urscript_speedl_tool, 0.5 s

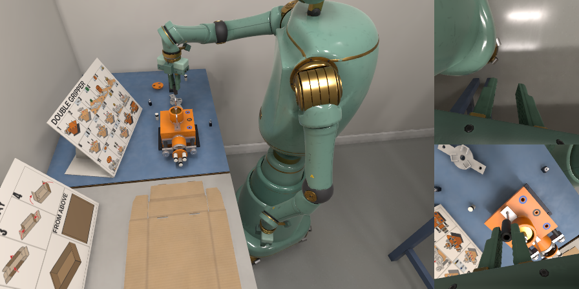R -149 617 932, 0 100 0, 93 0 -37, 15. L 244 1155 540, 0 100 0, -10 0 -99, 30. Base. Camera 1638, 2 71 70, 100 -3 0

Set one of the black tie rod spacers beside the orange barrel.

speedl(in_tool([-0.017, 0.003, 0.008, 0.00, 0.00, 0.00]), a=5) # right
rq_move(255) # right
speedl(in_tool([0.000, 0.000, 0.000, 0.00, 0.00, 0.00]), a=5) # left
rq_move(187) # left
set_base([0.000, 0.000, 0.000])
